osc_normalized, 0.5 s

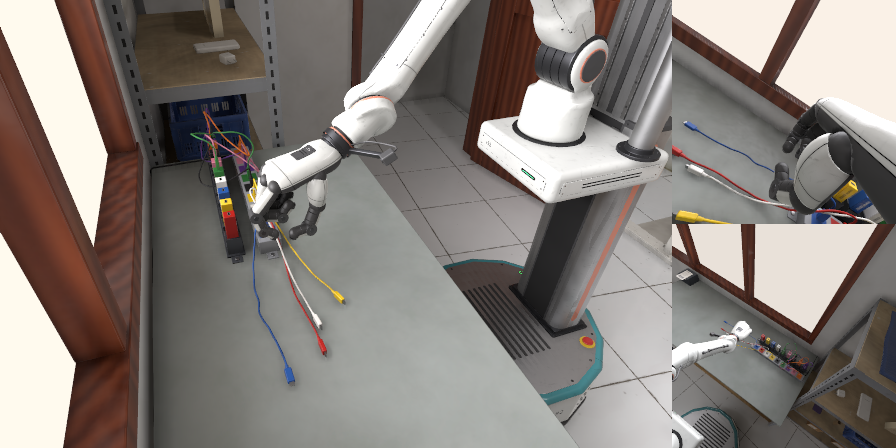R 774 163 114, 29 16 -94, 94 12 31, 8, tips 24 46 155, 25 88 156, 9 62 105, -14 57 93, -31 55 84. Base. Camera 882 820 651, -25 -76 -61, -95 31 0

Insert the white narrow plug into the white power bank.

[-0.038, 0.200, -0.146, 0.224, 0.174, 0.052, 0.89, 0.000, 0.000, 0.000, 0.000, 0.000, 0.000, 0.000, 0.000, 0.000, 0.000, 0.000, 0.000, 0.000, 0.000, 0.000, 0.000, 0.000, 0.000]
